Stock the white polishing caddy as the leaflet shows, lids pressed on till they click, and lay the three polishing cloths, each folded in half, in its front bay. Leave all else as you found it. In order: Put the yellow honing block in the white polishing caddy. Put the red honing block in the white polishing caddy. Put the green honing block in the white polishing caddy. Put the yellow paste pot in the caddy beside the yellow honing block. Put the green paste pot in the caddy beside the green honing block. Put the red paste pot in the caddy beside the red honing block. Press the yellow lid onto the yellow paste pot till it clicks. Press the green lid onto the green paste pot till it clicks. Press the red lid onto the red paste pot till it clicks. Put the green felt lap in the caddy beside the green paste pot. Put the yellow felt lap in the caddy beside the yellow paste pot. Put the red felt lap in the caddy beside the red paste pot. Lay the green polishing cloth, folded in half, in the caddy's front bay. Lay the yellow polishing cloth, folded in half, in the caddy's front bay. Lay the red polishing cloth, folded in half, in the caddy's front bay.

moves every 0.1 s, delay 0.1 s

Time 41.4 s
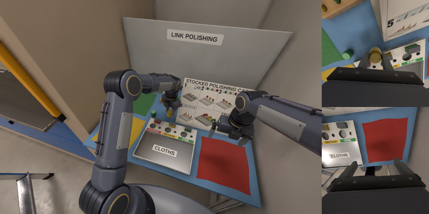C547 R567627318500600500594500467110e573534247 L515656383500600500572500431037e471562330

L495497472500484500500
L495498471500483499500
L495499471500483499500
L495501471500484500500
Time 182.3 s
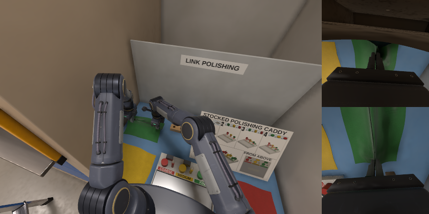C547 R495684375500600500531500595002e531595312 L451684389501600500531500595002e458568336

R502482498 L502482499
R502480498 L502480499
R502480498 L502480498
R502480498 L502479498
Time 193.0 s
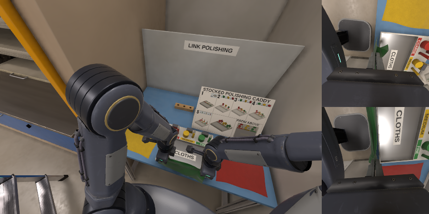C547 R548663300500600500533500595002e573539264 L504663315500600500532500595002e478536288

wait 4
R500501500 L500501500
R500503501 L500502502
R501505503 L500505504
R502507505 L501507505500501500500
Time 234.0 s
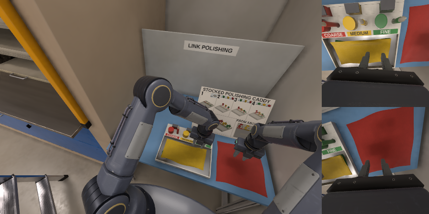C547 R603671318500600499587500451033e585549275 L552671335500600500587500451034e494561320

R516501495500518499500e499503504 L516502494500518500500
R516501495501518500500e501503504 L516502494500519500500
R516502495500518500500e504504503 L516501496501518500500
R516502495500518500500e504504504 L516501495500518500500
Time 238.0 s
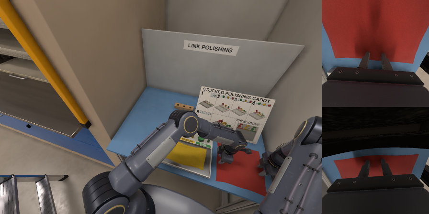C547 R638696309500600500469500405033e599571288 L588696325500600500468500405034e520597321

R499502499
R499502499500500500495 L499503499500500500495
hold
L499502499
hold
R499501500
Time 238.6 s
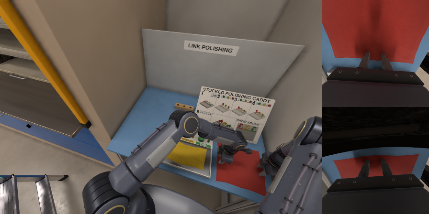C547 R639696309500600500469500405033e600572289 L588696325500600500468500405034e521598321

hold
R499501500500500500494 L499502499500500499493
hold
hold
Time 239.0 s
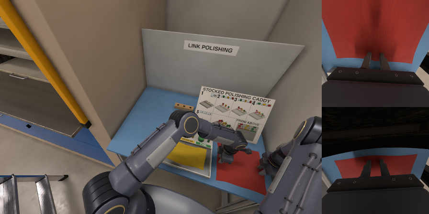C547 R639696309500600500469500405024e600572289 L588696325500600500468500405024e520598321

L499501500
R499502500500500500494 L499502500500500500495
hold
R499501499
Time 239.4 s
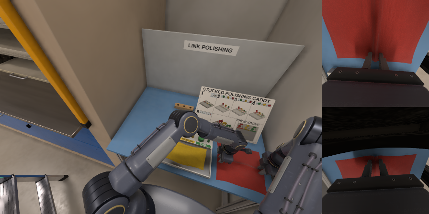C547 R639696309500600500469500405020e600572289 L588696325501600500468500405020e520598321

hold
R499501499500500500494 L498502499500500500494
hold
hold
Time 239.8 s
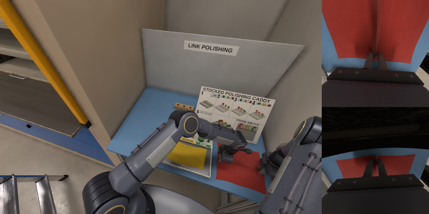C547 R639696309500600500469500405014e600572289 L588696325500600500468500405015e520598321

hold
R498502499500500500495 L498502499500500500494
hold
R499501499
hold
R499501500500500500497 L498502499500500500497
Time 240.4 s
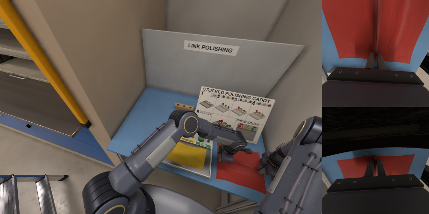C547 R639696309500600500469500405010e599572289 L588696325501600500469500405009e520597321

hold
R498502499 L498502499500500500503
hold
R499501499 L498503499500500500495
hold
R499501499500500500495 L498502499
hold
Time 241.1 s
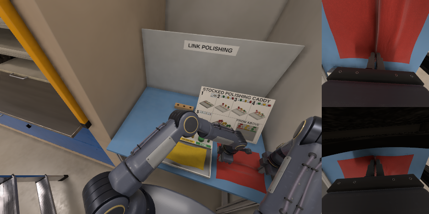C547 R639696309500600500469500405005e599572289 L588696325501600500469501405004e520597321

R498502500
hold
R499501500
L498503499
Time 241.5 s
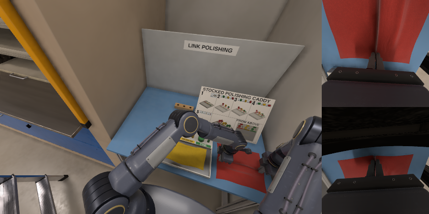C547 R639696309501600499469500405002e599572289 L588696325501600500469501405002e520597321

hold
hold
L498502499
R499502500
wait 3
R499501500
L498501499
R499500500
R499499500 L498499499
R498496500 L498497499
R498493499 L498493499
R499489499 L498489500
R499485499 L499485500
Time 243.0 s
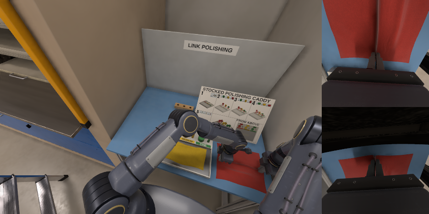C547 R638695309500600500469500405002e599570288 L588695325501600500469500405002e519596321

R498482499 L499482500
R498478500 L498479499
R498475500 L497476499500500501500
R498473500 L498474500
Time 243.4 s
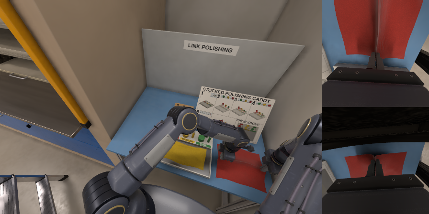C547 R638688309500600500469500405002e596566286 L588688325501600500469500405002e518592321

R498473499 L498473500
R498473499500500501500 L498472500
R498471499 L498471500
R498471500 L498471500
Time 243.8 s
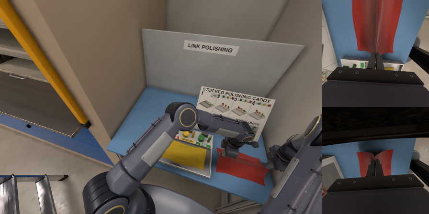C547 R638677309500600500469500405002e592559282 L587677325500600500469500405002e516586320

R498470500 L498470500
R498471500 L498471500
R498471499 L497472499
R495472498501500500500 L495472498
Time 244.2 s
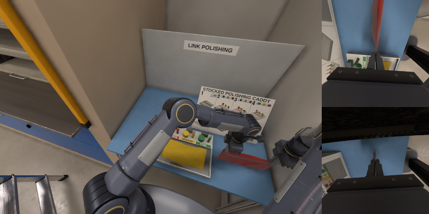C547 R637665309500600500469500405002e589553277 L587665326500600500469500405002e513579319

R491474496 L491474496
R484480491 L484481491
R479488488 L478489488e482485505
R475494486 L474494486e481485505
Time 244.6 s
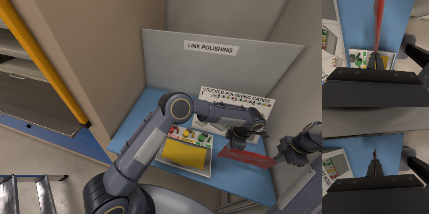C547 R634655307500600501469501405002e584547271 L584655324500600500469500405002e509572319

R474498485 L473497486499500501500
R474499485 L473499486
R473499486 L473499487
R473499488 L473499488
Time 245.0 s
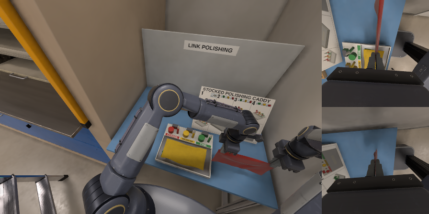C547 R624653302500600501469501405002e580541264 L574653319499600500469499405002e501566320

R472499490 L472499490
R472499492 L471499492
R471499493 L471499494
R470499495500501500500 L470499495500501500500
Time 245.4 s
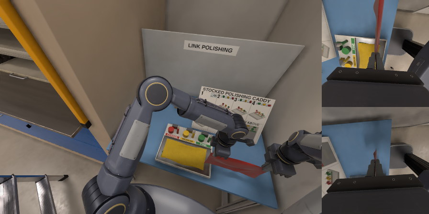C547 R613653298500600501469500405002e575538258 L563653315499600500469499405002e493560320

R470499497 L469499497
R470499499 L470499499
R470499500 L470500501
R470499500 L470500501
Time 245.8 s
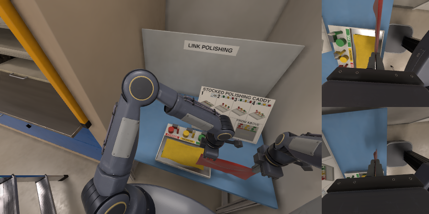C547 R601653297500600501468500405002e571535254 L551653314500600500468499405002e484555320

R470499500 L470499500
R471499500 L471499500
R470499500 L470500500
R471500499 L471500500
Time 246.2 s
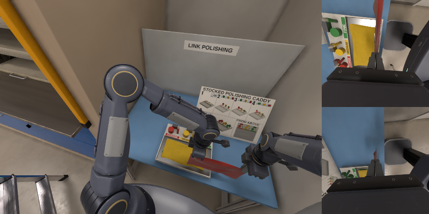C547 R589653297500600501468501405002e566534252 L539653314500600500468499405002e474551319

R471500500 L471499500
R471500500 L471499500
R470499500e484498501 L470500500
R471499499 L471500500e476495495
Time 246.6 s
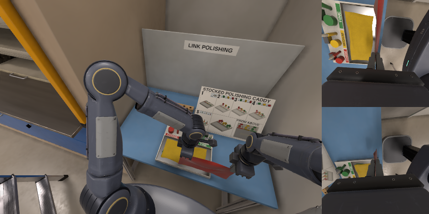C547 R577653298500600501468500405002e562533251 L527653315500600500468499405002e465548317

R471500500 L471500501e476495494
R471502500 L471502500
R471504500 L472504500
R474507500 L474507500
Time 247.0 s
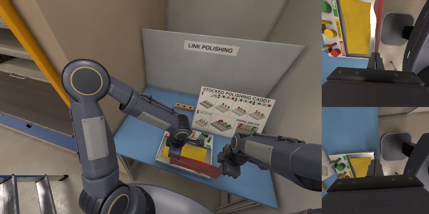C547 R565654298500600500468500405002e555533251 L515654315500600499468499405002e455545314

R477509501 L477509501
R481510500 L480510501
R484510500 L484510500
R488509500 L488509500
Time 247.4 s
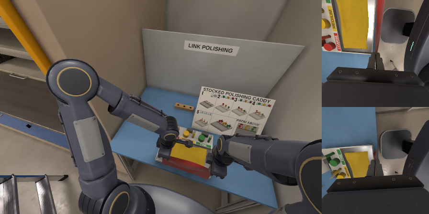C547 R556658299500600500468500405002e549534255 L506658316500600499468499405002e450545312

R491507500 L491506500
R494504499 L494504499
R496502499 L496502499
L498501499
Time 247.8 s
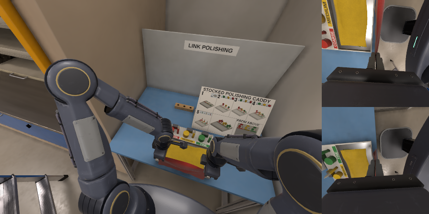C547 R552661299500600500468500405002e546535258 L501661316499600499468499405002e449545312

hold
hold
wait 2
R501500499
R501500498
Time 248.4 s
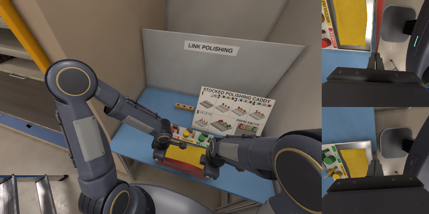C547 R551661299500600500468500405002e546535258 L501661316499600499468499405002e449545312

R501500498
hold
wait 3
R500500500 L500500500
R501502501 L501502501
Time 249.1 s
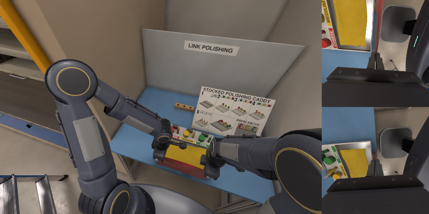C547 R551661299500600501468500405002e546535259 L501661316500600499468499405002e449545312

R501504503 L501504502
R502506504 L502506504501501499500
R503507507499501499500 L503507507
R504507510 L504507510
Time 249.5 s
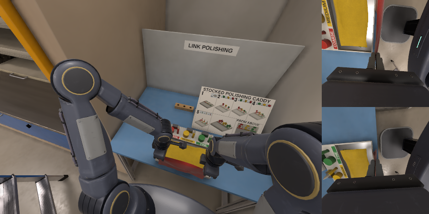C547 R552663300500600500468500405002e546536261 L502663317500600500467500405002e450546314

R504506513500500500500 L505506512
R505505513 L505505513
R505504513 L505505513
R505504513 L504505513
